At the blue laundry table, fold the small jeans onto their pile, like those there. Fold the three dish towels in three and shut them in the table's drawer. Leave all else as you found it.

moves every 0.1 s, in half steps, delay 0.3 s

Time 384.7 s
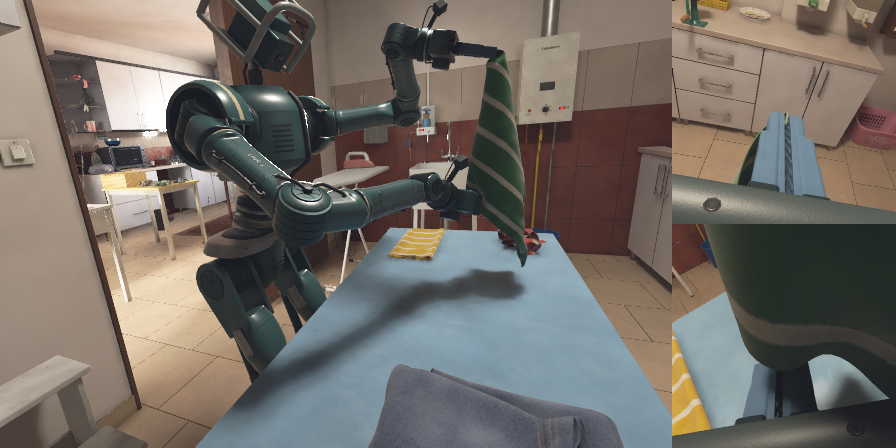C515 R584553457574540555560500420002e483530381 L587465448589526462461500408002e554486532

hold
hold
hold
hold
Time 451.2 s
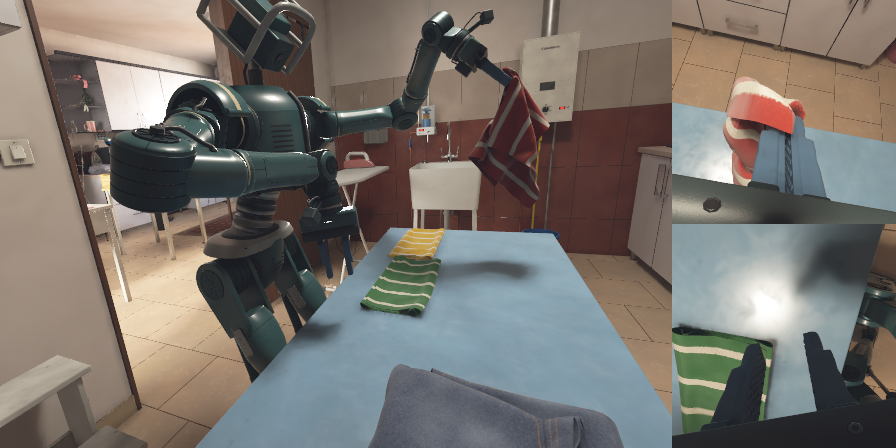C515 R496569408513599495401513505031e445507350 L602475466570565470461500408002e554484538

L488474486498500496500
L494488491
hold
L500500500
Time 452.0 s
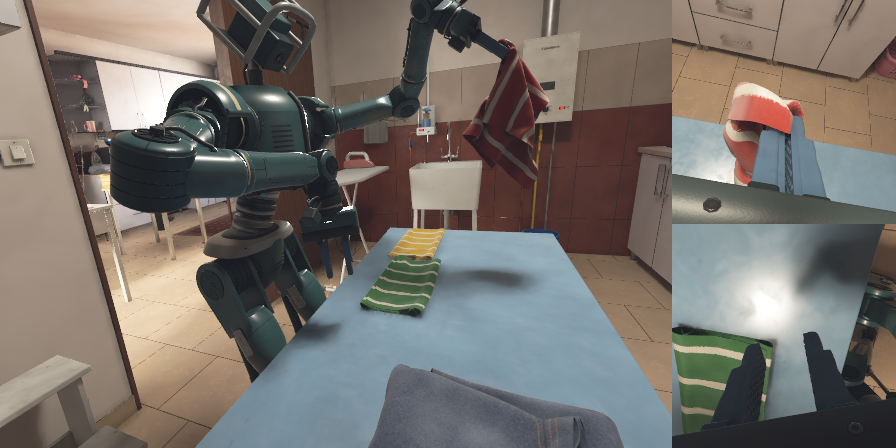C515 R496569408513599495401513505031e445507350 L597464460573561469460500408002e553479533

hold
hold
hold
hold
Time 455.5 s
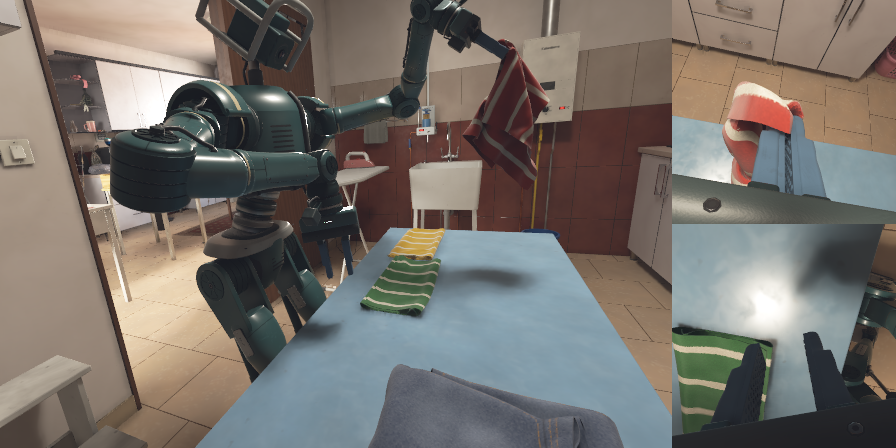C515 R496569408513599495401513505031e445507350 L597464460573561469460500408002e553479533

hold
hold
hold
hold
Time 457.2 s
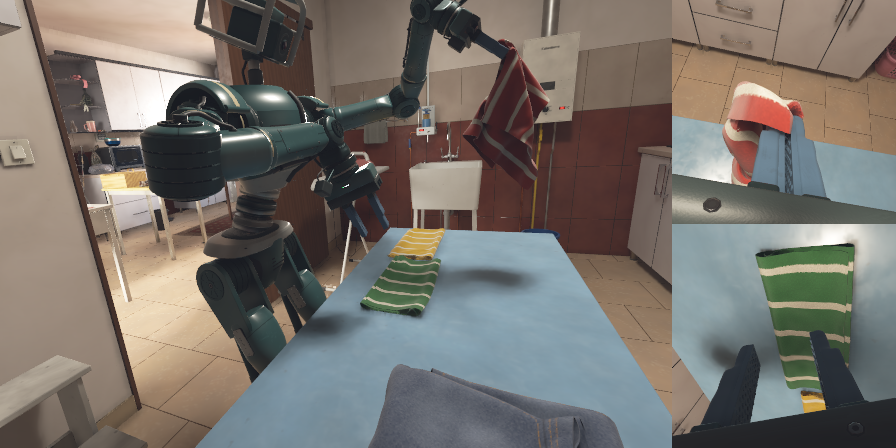C515 R519548420546589505416541536040e456505353 L597464460573561469460500408002e553479533

R552454529518516481500
R550454529523510486500e523496511
R549456531529506491500e518494508
R549456531532504494500
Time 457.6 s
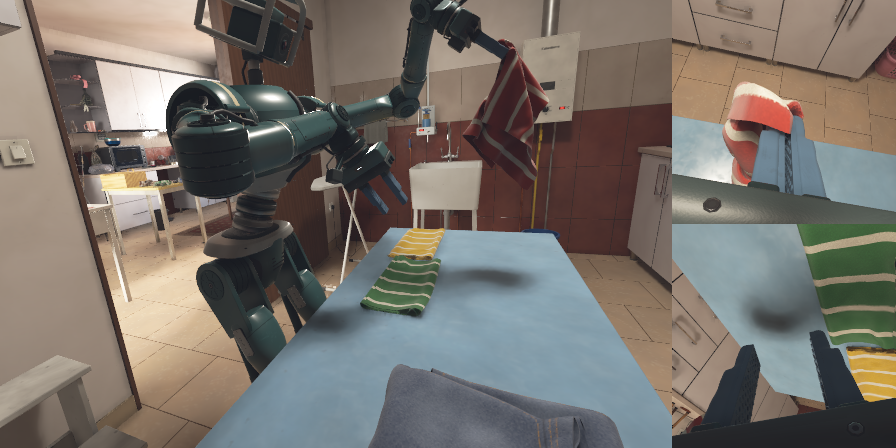C515 R531537426560580508429548551040e464505356 L597464460573561469460500408002e553479533

R551456533534504494500
R551456533533504492500
R549456531531504492500
R549456531532504494500
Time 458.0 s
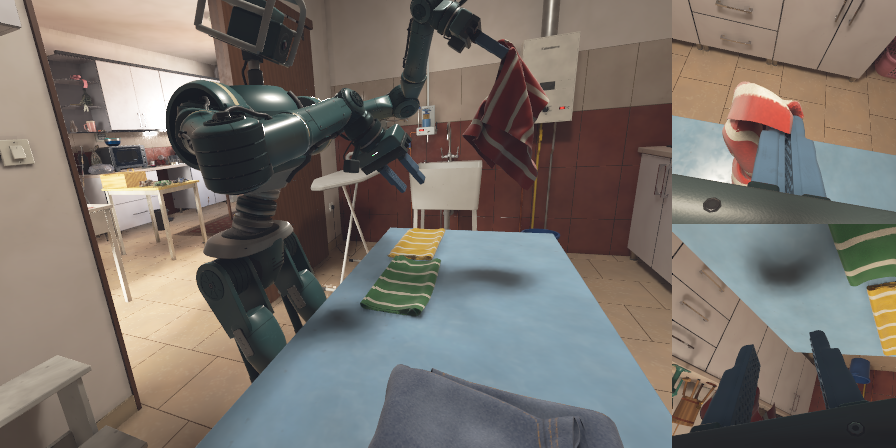C515 R542527433565572523434539564040e468505358 L598464460573561469460500408002e553479533

R551456531532504494500
R551456531531504492500
R551458531531504492500
R551456531531504492500
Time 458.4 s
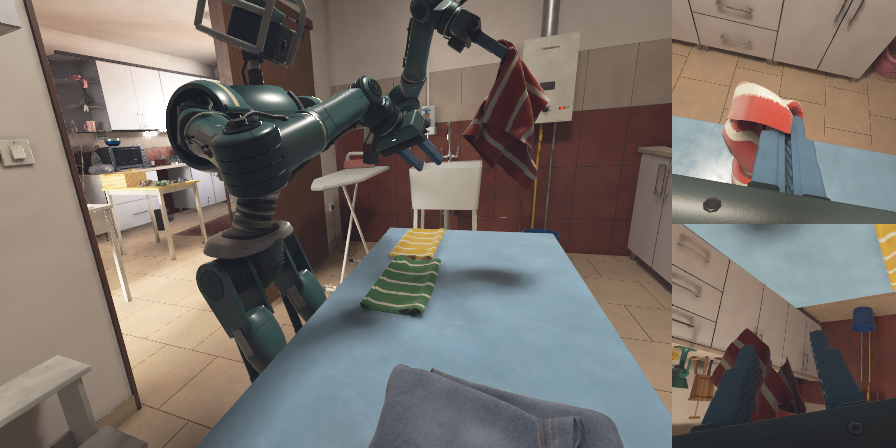C515 R553518440569562537438525574040e473507362 L597464460573561469460500408002e553479533

R550458529532504494500
R545462526530504495500
R538468522525504494500
R528476516517502496500
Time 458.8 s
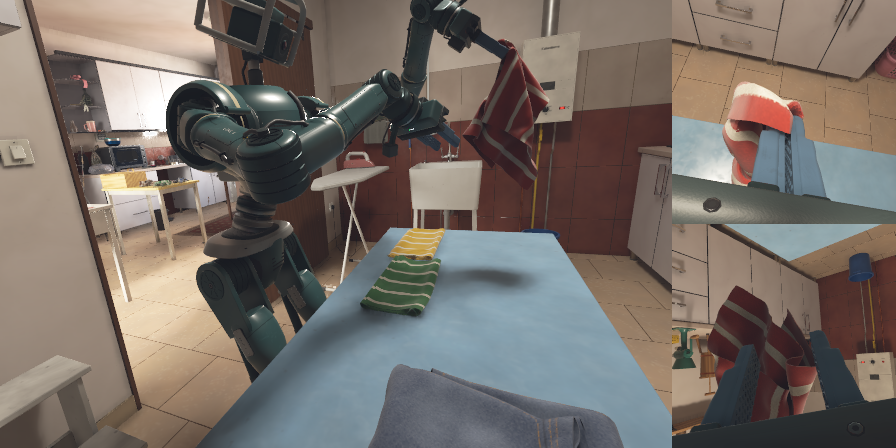C515 R564508446573548548441510580040e479510367 L597464460573561469460500408002e553479533

R521482511512502497500
hold
R502498501
hold
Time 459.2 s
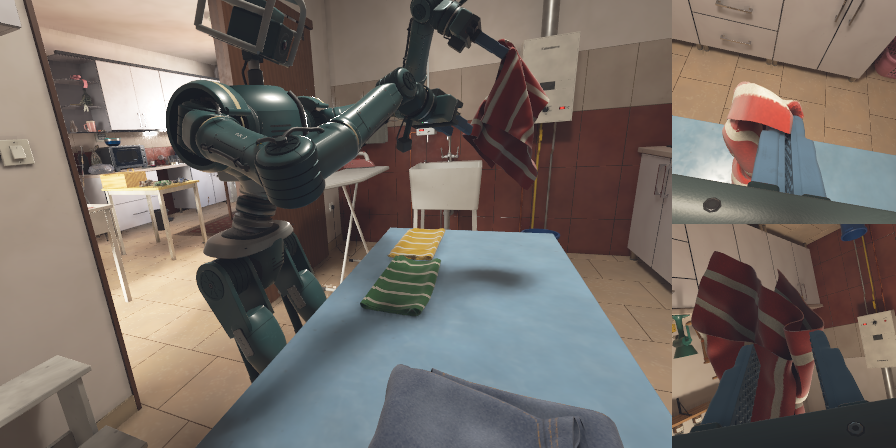C515 R571503450575539553443500582040e483512371 L597464460573561469460500408002e553479533

hold
R504500499502496500500
R508500498502492500500
R513502495500488500500
R517500496500482498500
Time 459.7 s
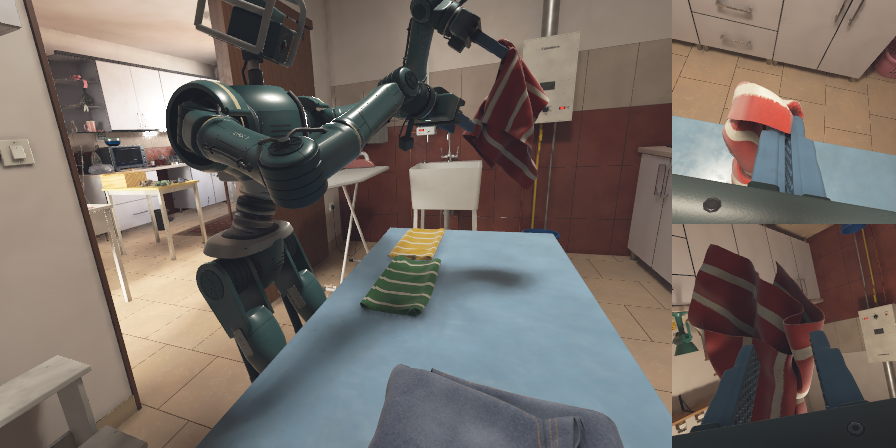C515 R572502450575538554442499581040e483513371 L597464460573561469460500408002e553479533

R520500497501478498500
R520500497502476500500
R518500498502476500500
R518498500501476498500
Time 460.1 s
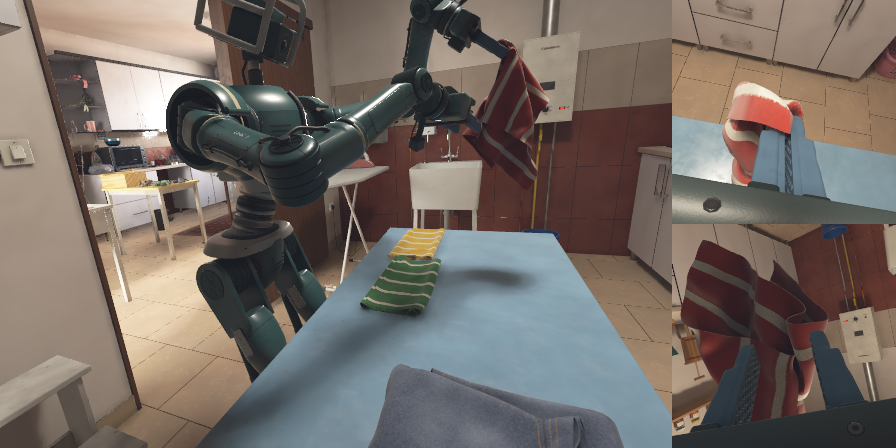C515 R575502449568537563432500573040e484512371 L597464460573561469460500408002e553479533

R516500500501476498500
R513500501500476498500
R511502503500476498500
R511500503501476498500
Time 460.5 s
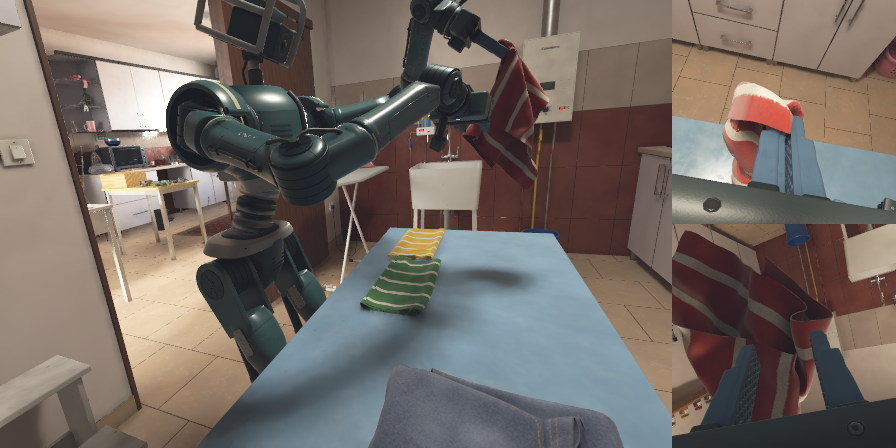C515 R579502449556536575420499560040e488513376 L597464460573561469460500408002e553479533

R510502506502476500500
R506502507502476500500
R504502509501476498500
R502502510500476498500
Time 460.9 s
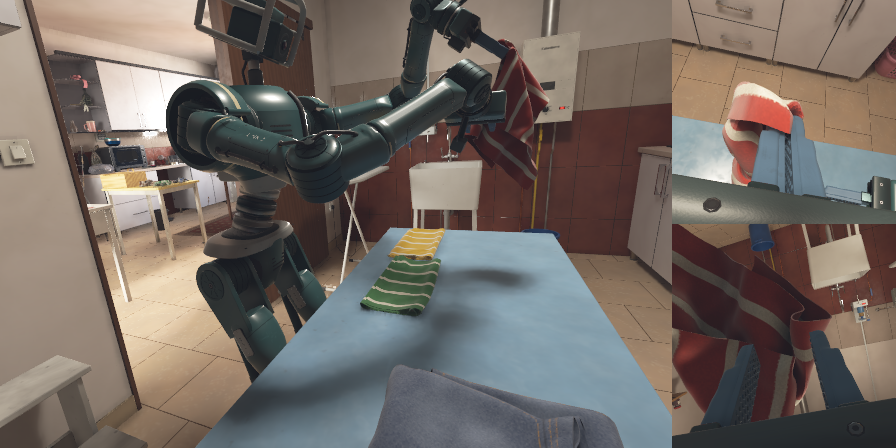C515 R581503450541535584410499544040e493512382 L597464460573561469460500408002e553479533

R499502515500476500500
R500504518500478500500
R502508524500480500500
R505510528500482500500
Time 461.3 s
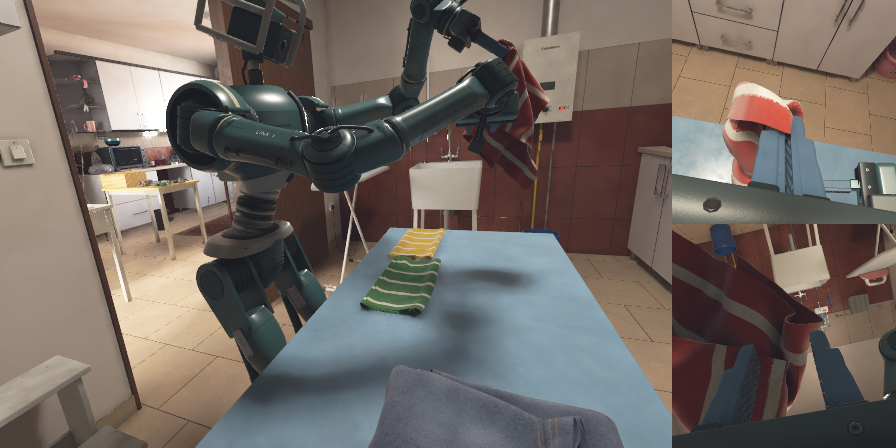C515 R582503452525534591404500526040e498509389 L597464460573561469460500408002e553479533

R505512530500488500500
R505510530500494500500
R504510524
R501508520
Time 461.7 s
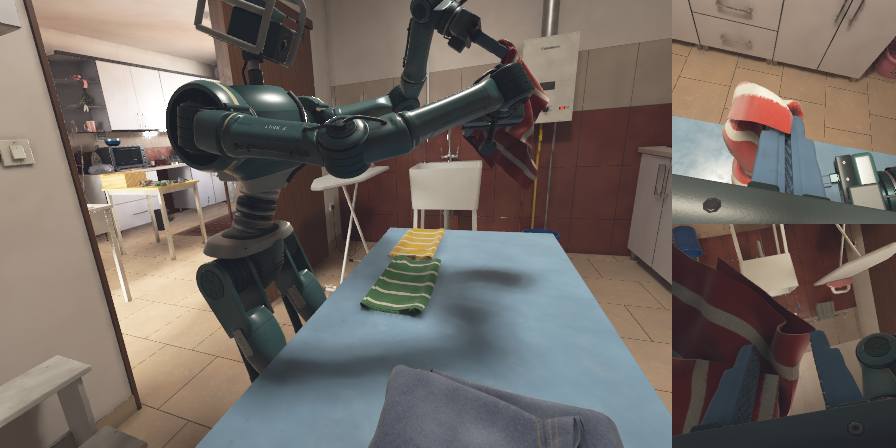C515 R583505458512534593401500513040e503505398 L598464460573561469460500408002e553479533

R502508516
R501506512
hold
hold
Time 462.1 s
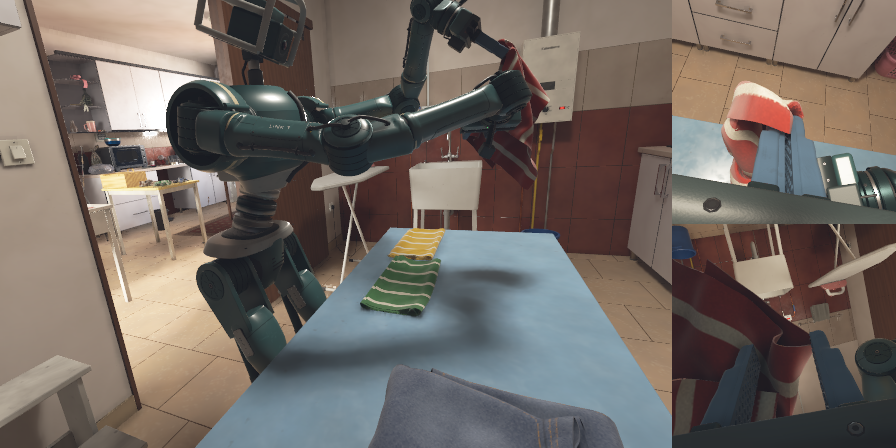C515 R583507463512534593401500512040e504506401 L597464460573561469460500408002e553479533

hold
hold
hold
hold
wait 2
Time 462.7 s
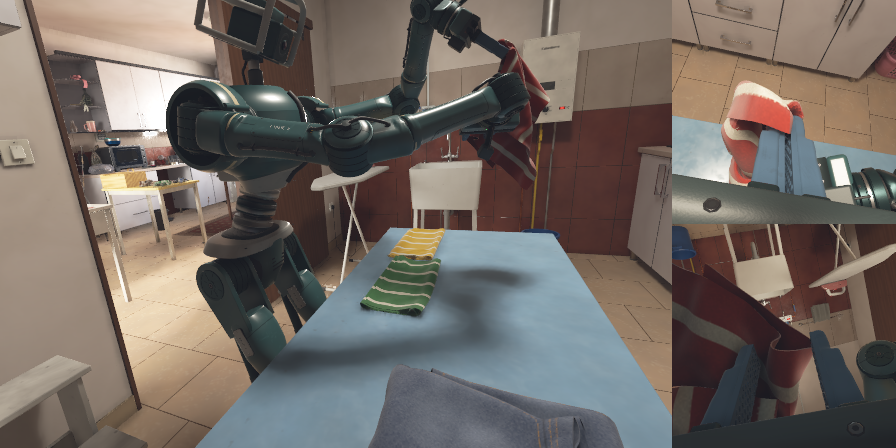C515 R583507463512534593401500513040e504506401 L597464460573561469460500408002e553479533

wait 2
R501502506500500500490
R500504510500500500490
R501504512500500500490
R502504508500500500490
R501502504500500500490
R500502500500500500490
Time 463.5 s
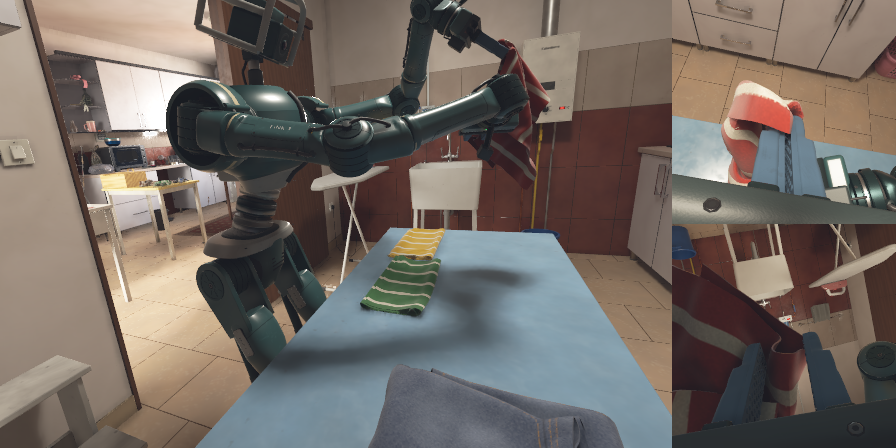C515 R583508465512534593401500513028e505507402 L597464460573561469460500408002e553479533

R500500500500500500491
R500500500500500500494
R500500500500500500495
hold
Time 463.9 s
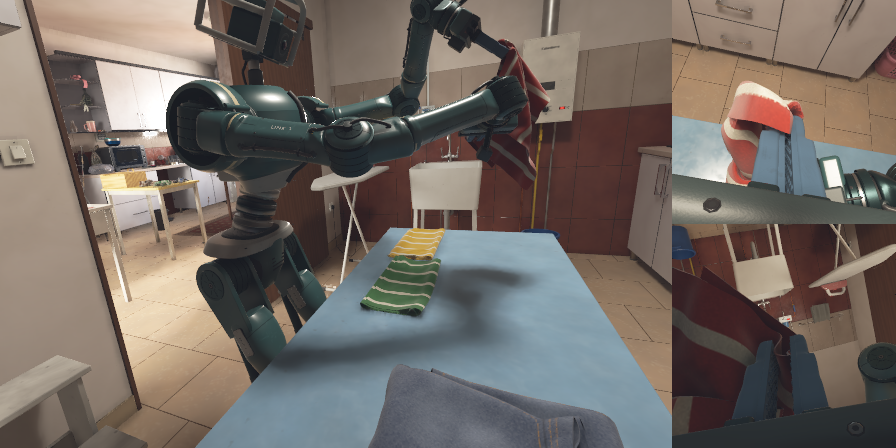C515 R584508466512534593401500512010e505507403 L597464460573561469460500408002e553479533

hold
hold
hold
hold
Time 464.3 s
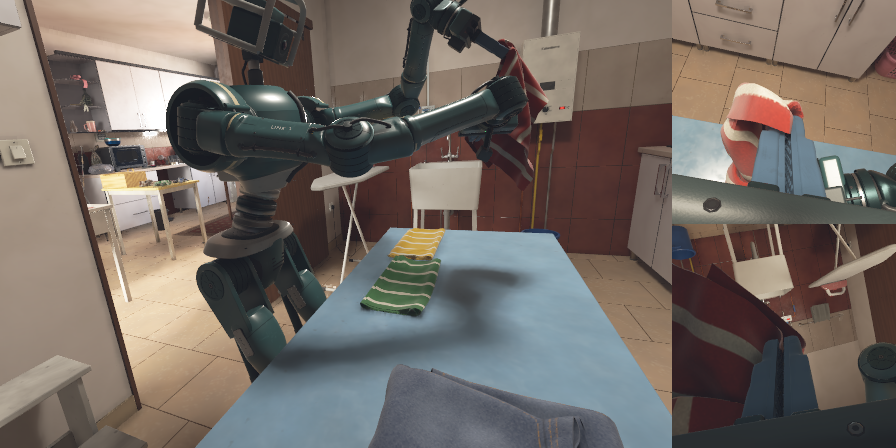C515 R584508466512534593401500512003e505507403 L597464460573561469460500408002e553479533

hold
hold
hold
hold
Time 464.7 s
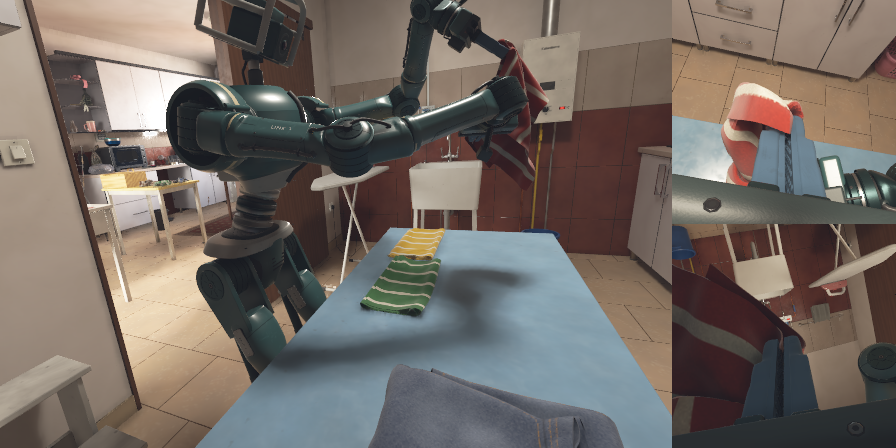C515 R584508466512534593401500512003e505507403 L597464460573561469460500408002e553479533

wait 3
R497502495498500500500 L500500500499498502500
R493502487496502501500 L500500502495494503500
R489504478494502499500 L500500502491490506500
R485506473492502500500 L500502502487486507500
R482508467488504503500 L500504502484484510500
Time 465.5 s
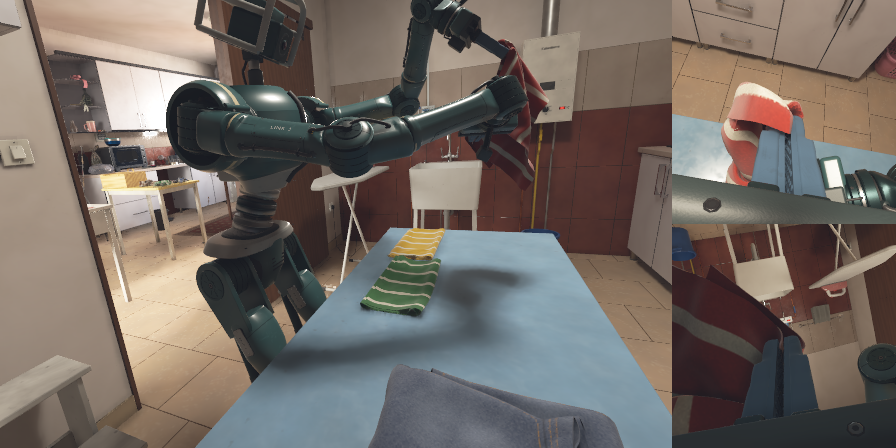C515 R583509464512535593401499513003e504507401 L598464460572562469462498407002e553479532

R481508465488504503500 L500506502482482511500
R481506463488504501500 L500506502482482511500
R483506463488504501500 L500506502482482511500
R483504463488504503500 L500506502480482511500
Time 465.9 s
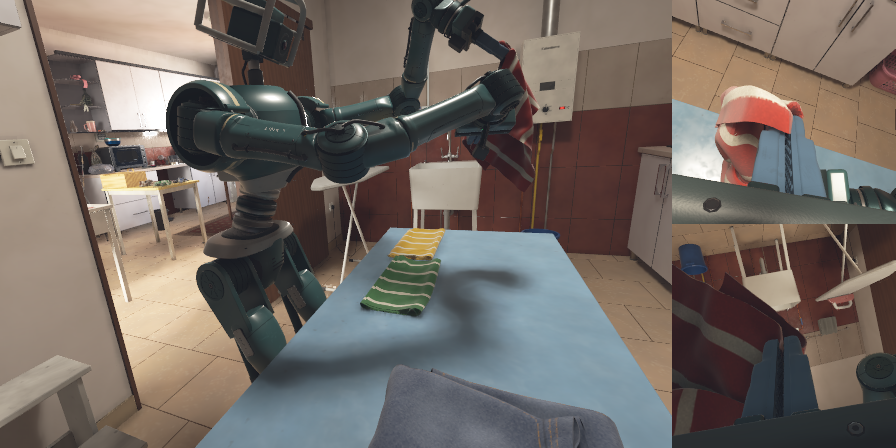C515 R579510458514542590401500516003e501508393 L598465460571563470474485405002e553480531

R483504465488506503500 L499506502480482511500
R486504466488506501500 L499506502482482511500
R486504466486504501500 L498508500482482512500
R488502466486504501500 L500510500482480512500
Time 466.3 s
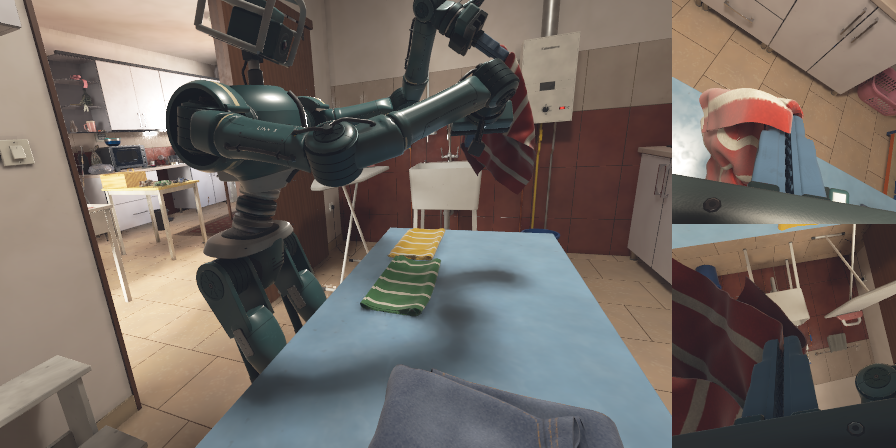C515 R575511450517550585402500520003e497508386 L598466461570565470489469406002e554482530

R490502465485506499500 L500508500482480511500
R490500467483510498500 L498508500482480511500
R492500467481512496500 L498510500484480510500e500504500
R492498467480510495500 L498510500484480510500e499494506
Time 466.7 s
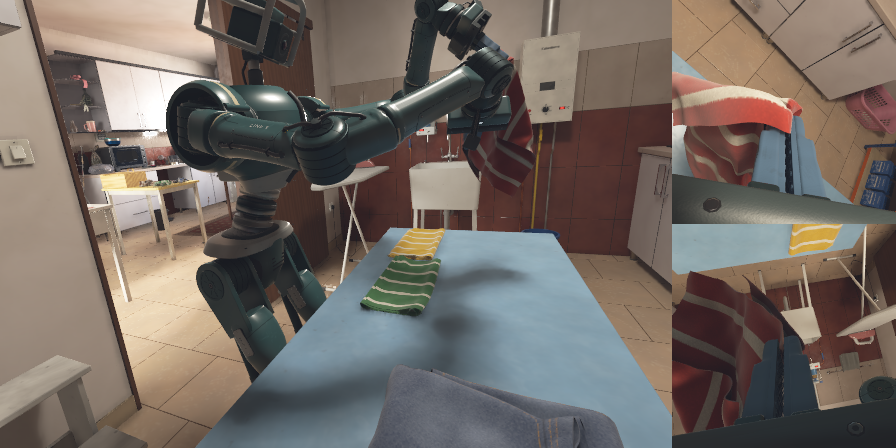C515 R572512442520559578403502524003e493506380 L598468461568568471506456410002e554484528

R494496466480510495500 L498510500482480511500e500494508
R494494468481512496500 L498512499482482512500e500500502
R496492468481512496500 L498516499484480512500e499500506
R496492468480510495500 L498516499484480512500e499496506
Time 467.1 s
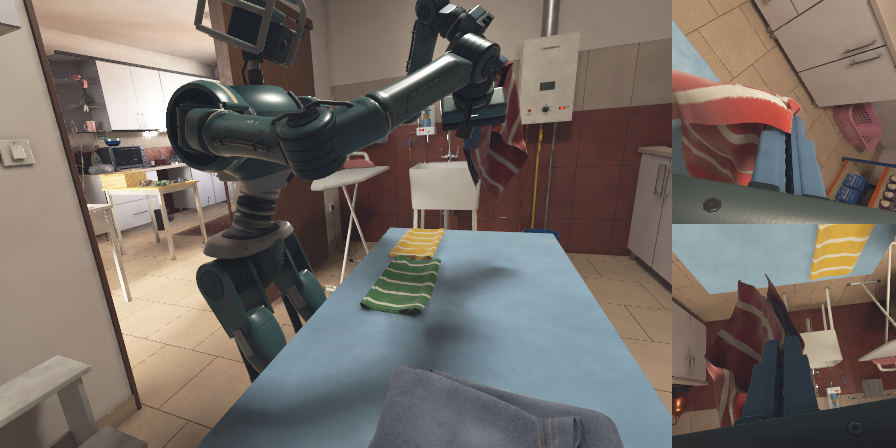C515 R571511435529569567405509531003e490502375 L597470461567570473523446419002e554483529

R496490468480510495500 L498514500484480510500e500500502
R496488468480510495500 L498514500484480510500e500506502
R497490470481512496500 L496516499482480512500e500504502
R497488470481512496500 L497516497482480512500e499498506
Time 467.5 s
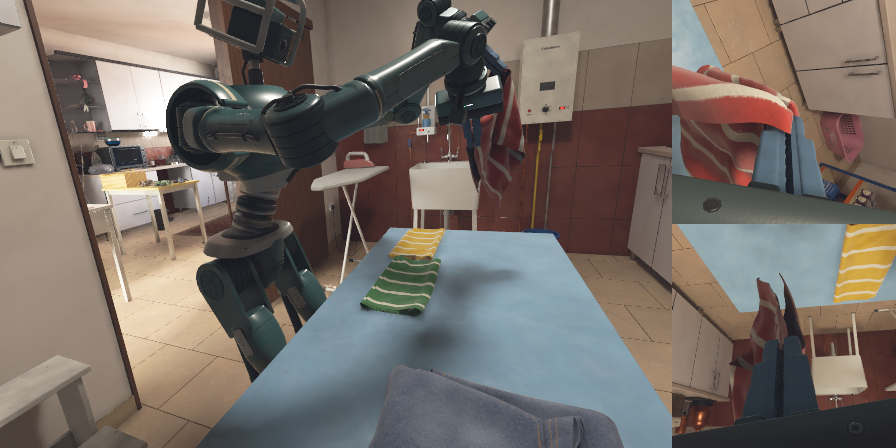C515 R570509428536577553409518537003e487497371 L597474461564572474539440430002e554483530

R497486470480510495500 L497516497484480512500e499502506
R497488470480510495500 L496516499484480510500
R497488472480512495500 L495518497484480510500
R497488472483510496500 L497518497484478512500e500504502
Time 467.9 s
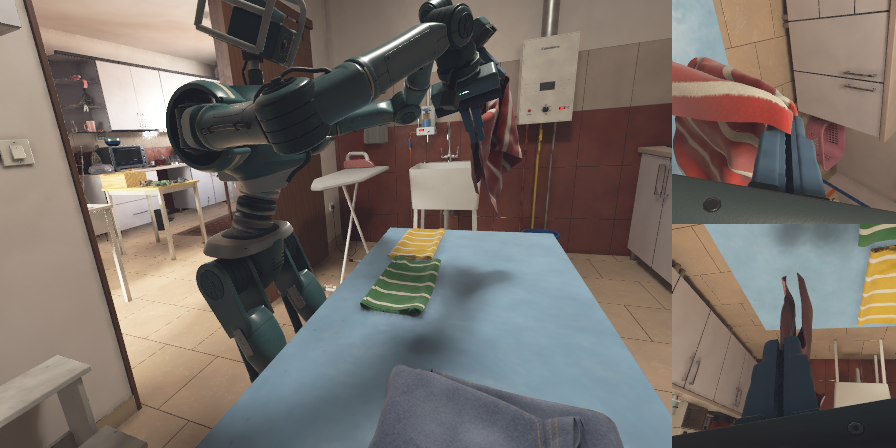C515 R569507421543582538413526541003e485493369 L596477460561575474554436445002e554484530

R497486472485506497500 L497516497486478512500e499492504
R498484474485506497500 L496516499486478512500
R498484474483506498500 L495518497486478512500
R500484473483506498500 L497520497486478512500
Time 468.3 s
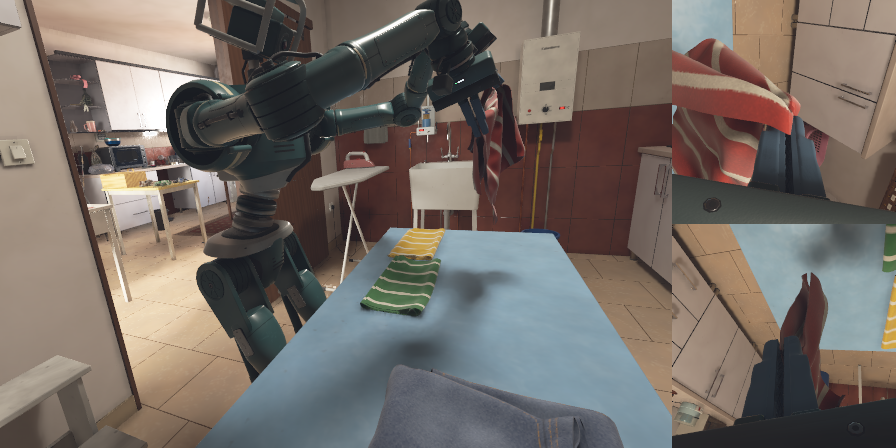C515 R568504415548585524417535543003e483488367 L595481460559577475567436463002e554485531

R500482473485506496500 L497520495486478510500
R500482473485506496500 L495520495486478510500
R500482475485506497500 L495520495486478512500
R500480475485508497500 L495520495486476512500
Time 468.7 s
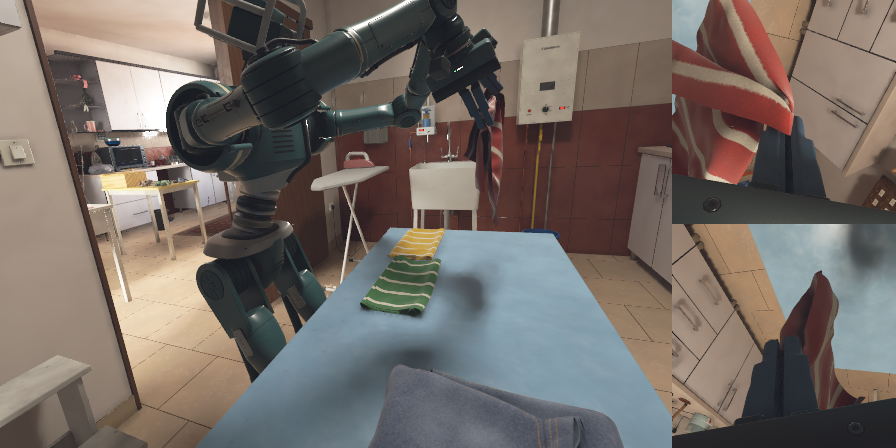C515 R568500409550586511420542543003e482484367 L594485459556579476578440482002e554487529

R501478477485508496500 L495522495486478512500
R499482480485506497500 L495520495488480509500
R502484481487504499500 L495518495490482509500
R503488485491504498500 L497512497493488506500
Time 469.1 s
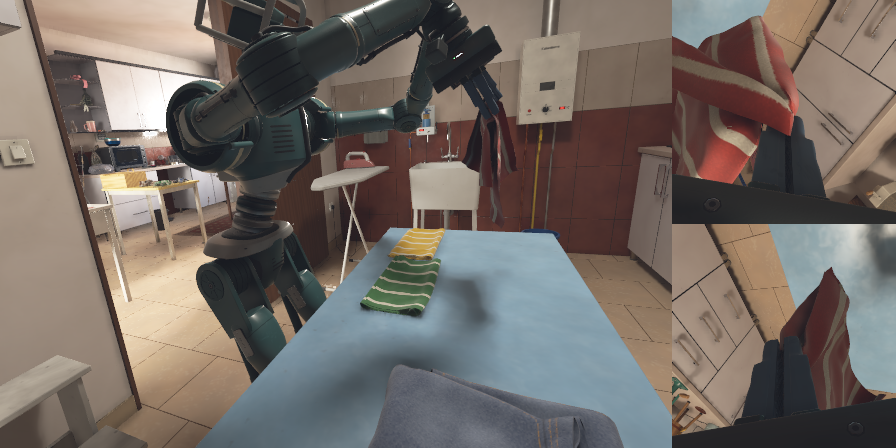C515 R568496404553585498423548542003e482480367 L593490458553582477584446501002e554491527

R502490489493502498500 L500508498495492503500
R499494496
L498502499498498500500
hold
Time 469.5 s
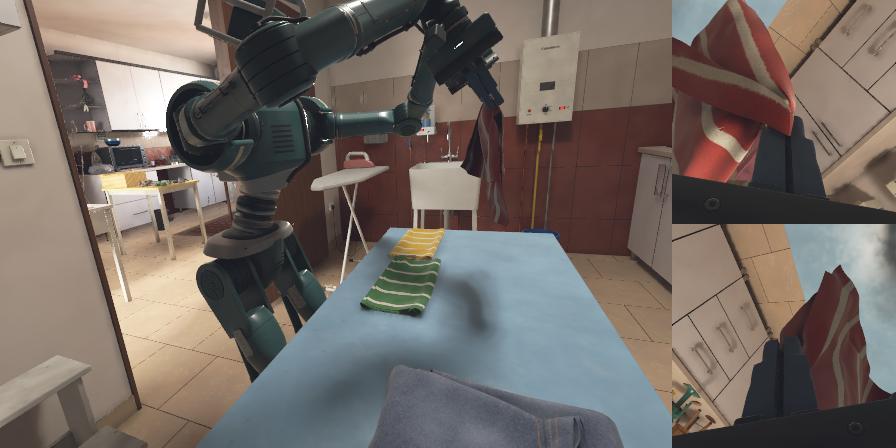C515 R568493400553584490425552540003e482478368 L592493457551583478586450513002e554493526

L500500500
hold
hold
hold
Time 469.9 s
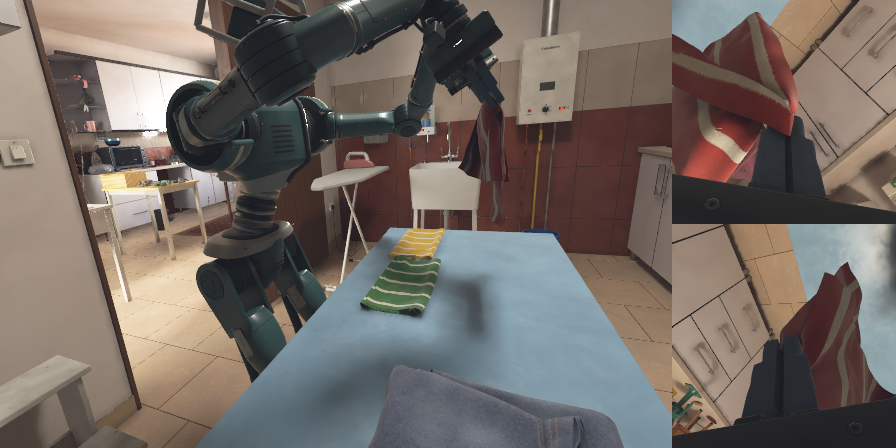C515 R568493400553584490425553540003e482478368 L592493457552583477586451514002e554494526

hold
hold
hold
hold
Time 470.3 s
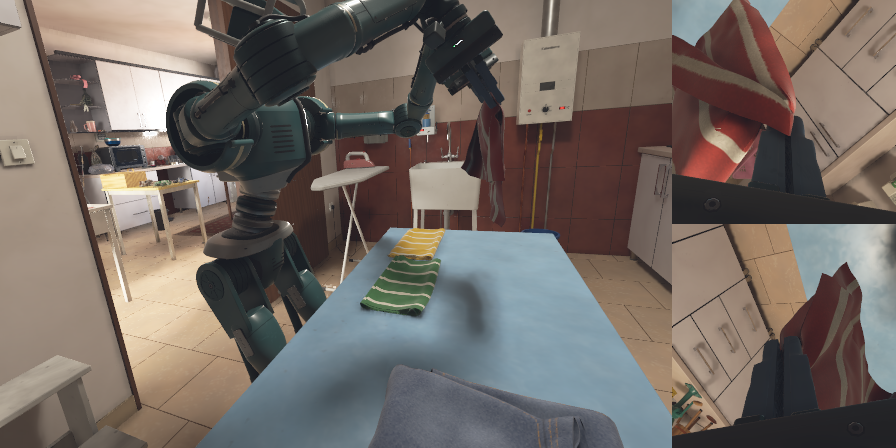C515 R568493400553584490425553540003e482478368 L592493457551583477586451514002e554494526

hold
hold
hold
hold
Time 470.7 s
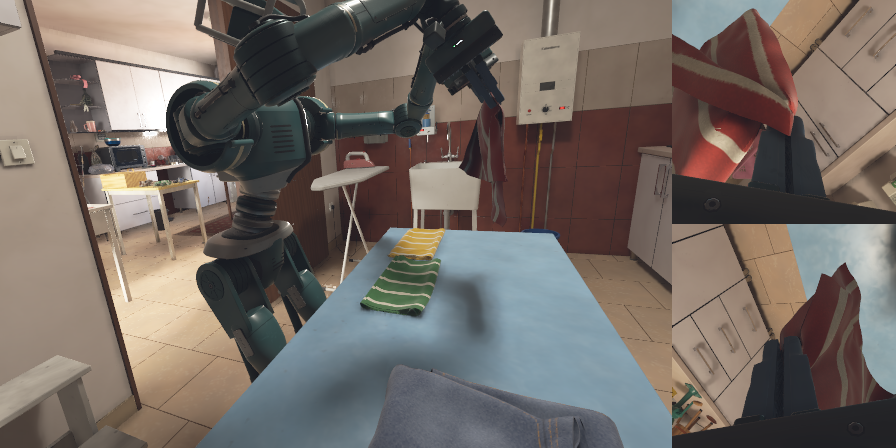C515 R568493400553584490425553540003e482478368 L592493457552583477586451514002e554494526

hold
hold
hold
hold
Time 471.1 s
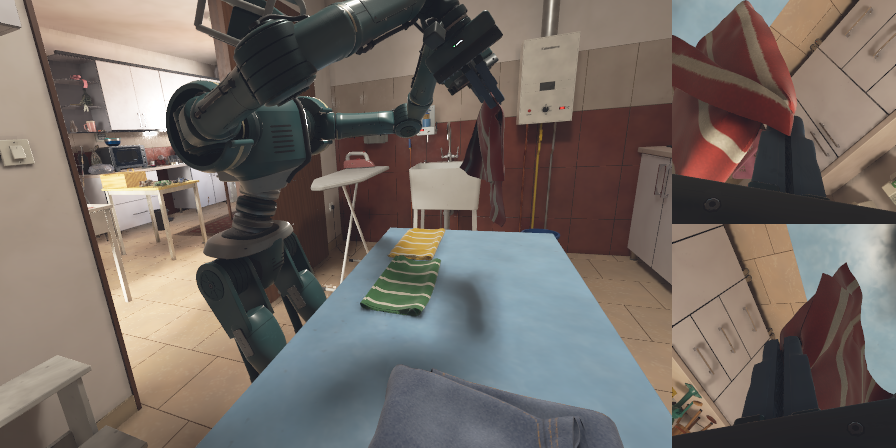C515 R568493400553584490425553540003e482478368 L592493457552583477586451514002e554494526

hold
hold
hold
hold
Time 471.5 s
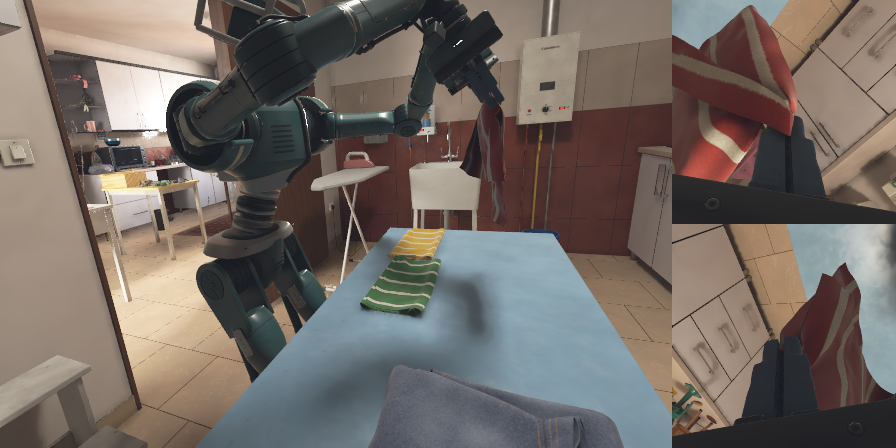C515 R568493400553584490425553540003e482478368 L592493457552583477586451514002e554494526

hold
hold
hold
hold
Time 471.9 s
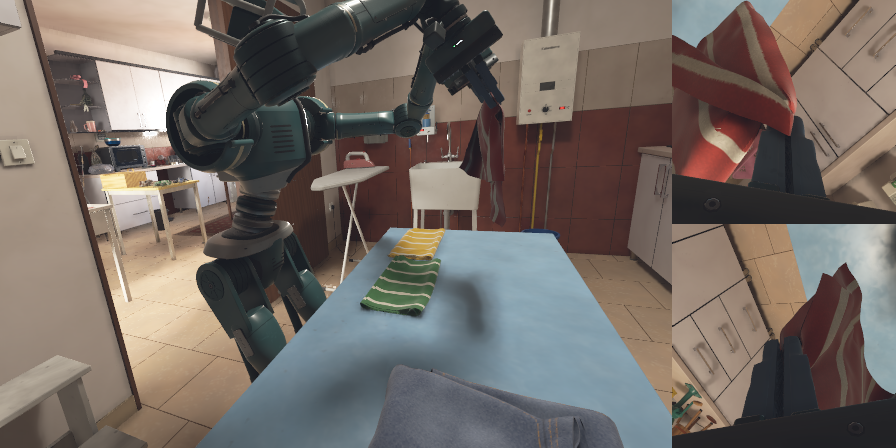C515 R568493400553584490425553540003e482478368 L592493457552583477586451514002e554494526

hold
hold
hold
hold
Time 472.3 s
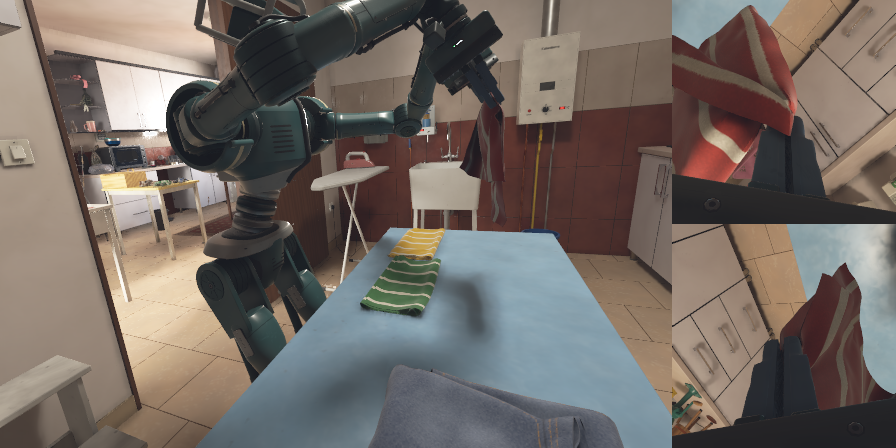C515 R568493400553584490425553540003e482478368 L592493457552583477586451514002e554494526

hold
hold
hold
hold
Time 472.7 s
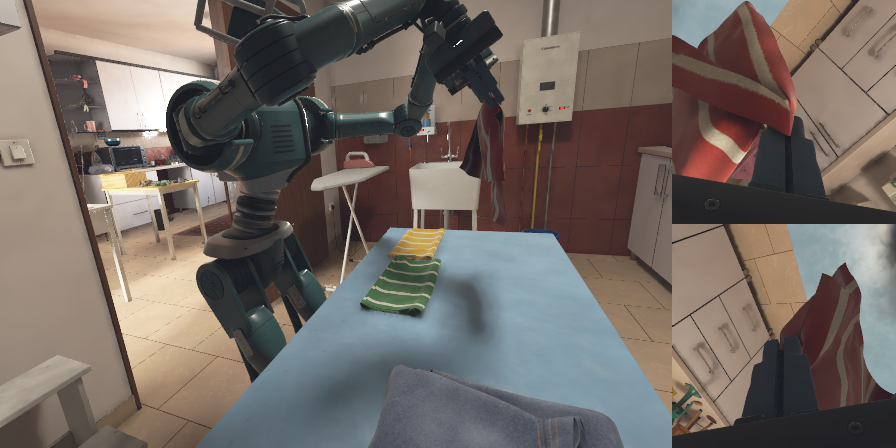C515 R568493400553584490425553540003e482478368 L592493457552583477586451514002e554494526

hold
hold
L500500500502504500500
L500498500506508499500
L500496500510514498500
